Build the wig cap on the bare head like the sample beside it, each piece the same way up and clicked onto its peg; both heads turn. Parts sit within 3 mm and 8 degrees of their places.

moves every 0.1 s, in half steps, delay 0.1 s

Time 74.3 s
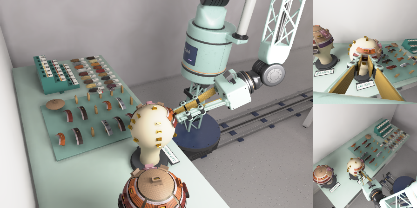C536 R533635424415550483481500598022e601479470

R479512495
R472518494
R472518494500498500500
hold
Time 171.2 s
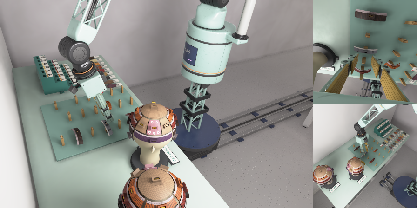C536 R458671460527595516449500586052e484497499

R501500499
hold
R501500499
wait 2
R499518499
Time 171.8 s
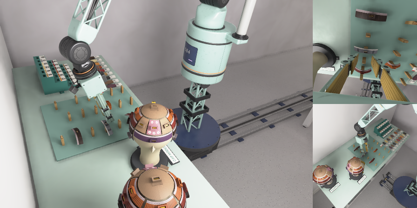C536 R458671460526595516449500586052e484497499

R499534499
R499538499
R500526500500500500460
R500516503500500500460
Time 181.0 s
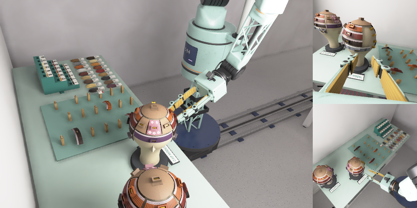C536 R530653450428549450443501582052e593498460

R448496556523508464500
R438494557520508464500
R433496554519506465500
R431498550516506468500
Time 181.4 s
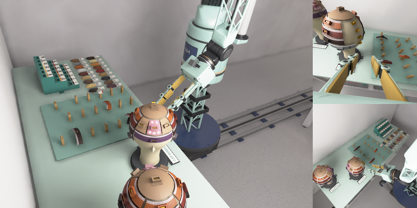C536 R519652461440570461447502585052e566477472

R429500550516506471500
R429502547515504472500
R427504546513502473500
R426506544512502475500
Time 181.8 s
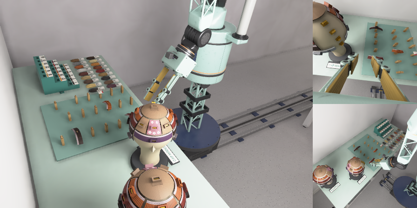C536 R504653471454584471451503587052e539464487

R426508544512502475500
R423512544510502476500
R420514547510500476500
R416518548510500476500
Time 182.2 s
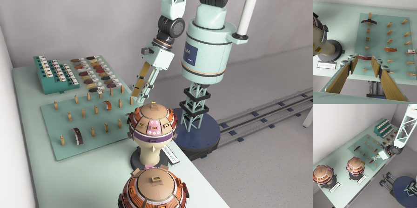C536 R487655481469592478452505588052e516459503

R412522550513500476500
R409528550514498478500
R409532550514498478500
R412534547514498480500
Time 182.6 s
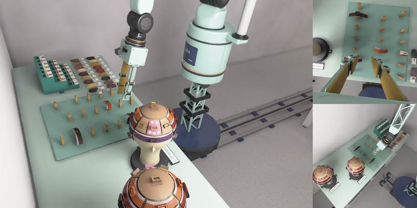C536 R468661491486598487452504587052e495462518

R419538543516496482500
R430542537517496483500
R451544533513498487500
R474536517509498494500
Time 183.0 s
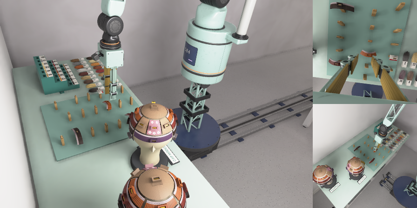C536 R453669499500600498450502586052e480472523

R493520504
R500506500
hold
hold
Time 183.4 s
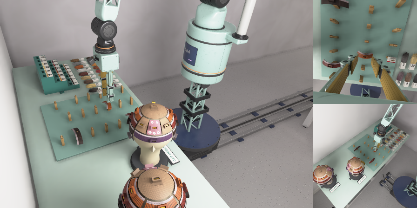C536 R452672500500600500449500586052e479474522

hold
R500504500
R500518500
R499534499
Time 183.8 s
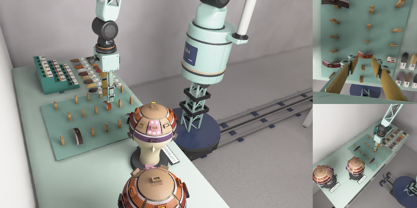C536 R452673500500600500449500586052e478476522

R500536497
R501528499500500500460
R500516500500500500460
R500510500500500500460
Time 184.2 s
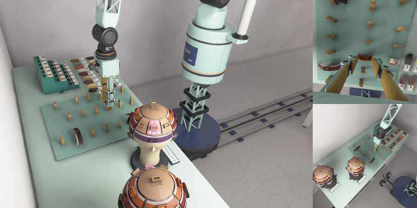C536 R452680500500600500449500586052e476481519

hold
hold
hold
R500500500500500500460
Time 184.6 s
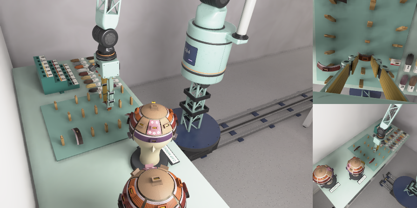C536 R452680500500600500449500586035e476481519

R500500500500500500465
hold
hold
R499476499
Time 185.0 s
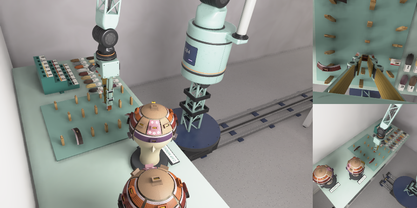C536 R452680500500600500449500586022e476481519

R500454497499498501500
R516438485496488507500
R533438471491478514500
R547436457488472517500
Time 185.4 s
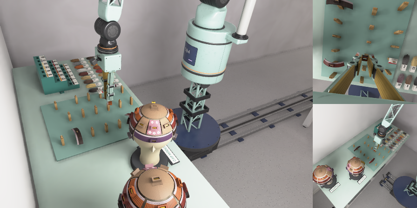C536 R455669496495600496442500582022e484470521

R553436448487468515500
R557442441486468514500
R564444440484468513500
R570444437480468511500
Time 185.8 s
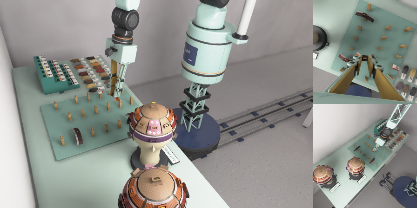C536 R467655485485598483425500566022e498458519

R570442437479468510500
R570442437477468508500
R569442439477466505500
R566442439477466505500
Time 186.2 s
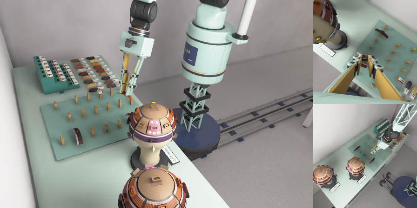C536 R481642472483593466411501546022e511448519

R565444437476466504500
R562444437476466504500
R562446440477466503500
R560448439477466503500
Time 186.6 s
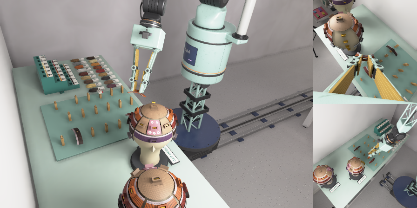C536 R495629459489586450403501524022e520442521

R557454439477466503500
R550462440477466503500
R542476445477468503500
R525500454483478500500
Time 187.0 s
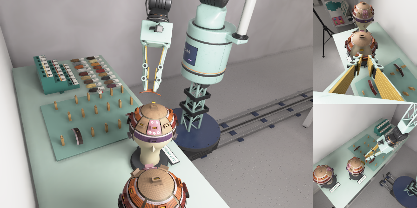C536 R507621446499578437400499501022e523441521

R510518465490488498500
R499518479
R496510493497498500500
R499500501
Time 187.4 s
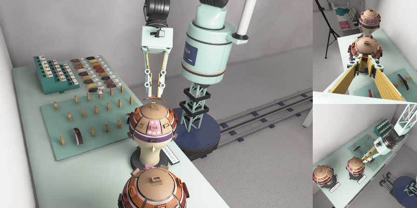C536 R508624441503575434400500495022e519445517

hold
R499502499
R499508493
R500514489
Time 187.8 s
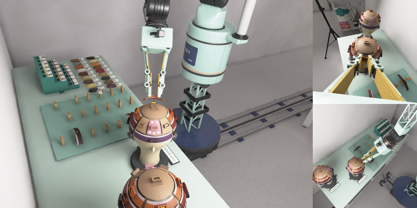C536 R508624441503574433400500495022e519446516

R502516487
R500514489
R500514486
R500516483
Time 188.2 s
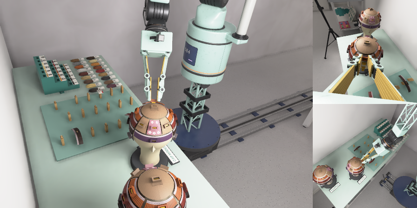C536 R508628438503575433400500495022e518449513

R500518483
R502524479
R500526477
hold
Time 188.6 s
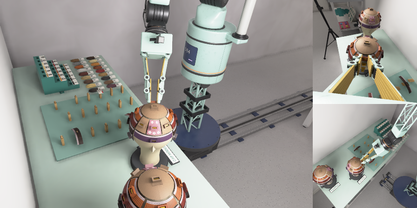C536 R508628437503574433400499495022e518450512

hold
R500512492
R500500500
R500498503
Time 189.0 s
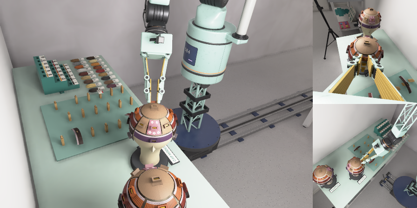C536 R508628437503574433400500495022e518449513

hold
hold
R501498499501500499516
R501500499
hold
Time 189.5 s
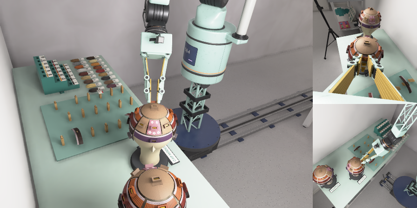C536 R508628437503575433400500495023e518449513

R501500499500500500500
hold
hold
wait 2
R498492513501502499500
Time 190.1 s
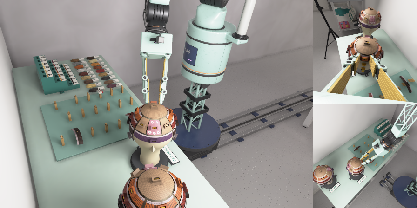C536 R508628437503575433400500495038e518449513

R495484524504506499500
R491490537510516496500
R485508542517524495514
R481522546520528495500
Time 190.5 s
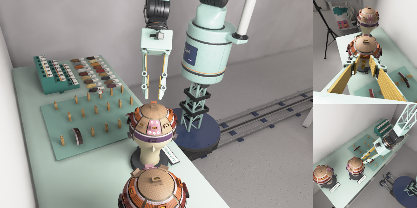C536 R507626443500578437400502503038e521445516

R480528551521530493500
R478534549523532492500
R475540546523532492500
R474544542523532492500
